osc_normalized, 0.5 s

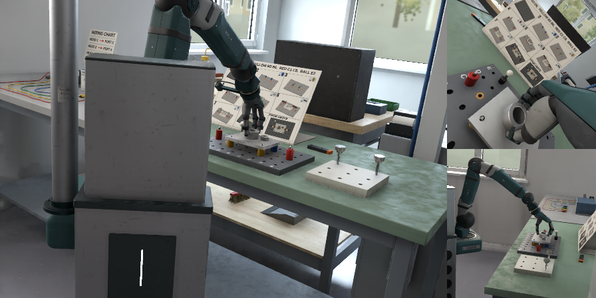R 446 -295 928, -3 -3 -100, 81 -58 -1, 48, tips 15 15 124, 22 79 125, 4 77 125. Base. Camera -976 -55 1272, 96 -10 -28, -8 -99 9

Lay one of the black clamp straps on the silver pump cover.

[0.009, -0.039, 0.147, 0.000, -0.002, -0.013, -0.35, -0.001, -0.038, 0.000, -0.006, 0.041, 0.000, 0.000, 0.047, 0.000, 0.000, 0.000, 0.000]
